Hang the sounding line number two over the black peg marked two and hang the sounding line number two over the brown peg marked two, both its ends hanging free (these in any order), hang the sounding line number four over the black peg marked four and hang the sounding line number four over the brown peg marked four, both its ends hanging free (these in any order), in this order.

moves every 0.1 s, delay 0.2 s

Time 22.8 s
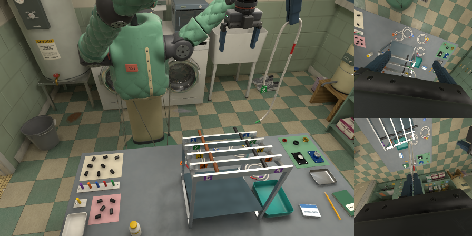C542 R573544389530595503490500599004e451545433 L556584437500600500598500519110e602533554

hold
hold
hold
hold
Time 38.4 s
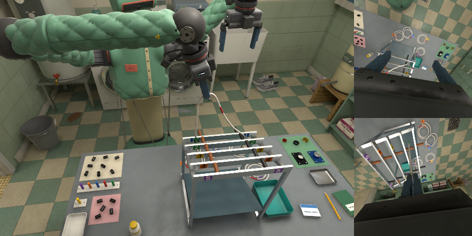C542 R524599384530595503489500599004e383558403 L556584437500600500598500519110e603533555

R498527501e503516491
R497531500e503517491
R497532500e502517491
R497533501e503518491
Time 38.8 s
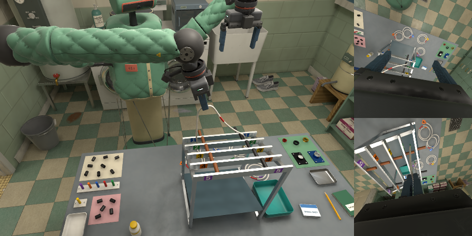C542 R524611384530595503489500599004e382562401 L556584437500600500598500519110e603533555

R497534501500501500500e503518491
R497533501e504519491
R497531501e504518492
R498531501e505517493
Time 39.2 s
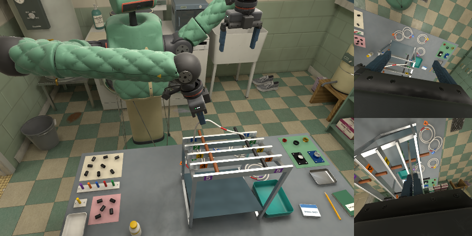C542 R523627383530595503490500599004e381568398 L556584437500600500598500519110e603533555

R498528500e505517493
R498521501e505515494
R498517501e505513495
R498510501e505510496
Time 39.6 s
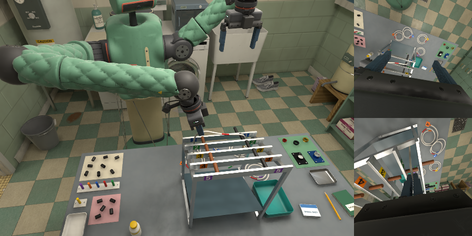C542 R522640383530595503490500599004e380574395 L556584437500600500598500519110e603533555

R499504501e505507497
R499501501
hold
hold
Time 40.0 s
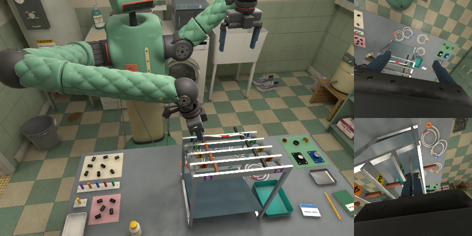C542 R522645383530595503490500599004e381576394 L556584437500600500598500519110e603533555

hold
hold
hold
hold
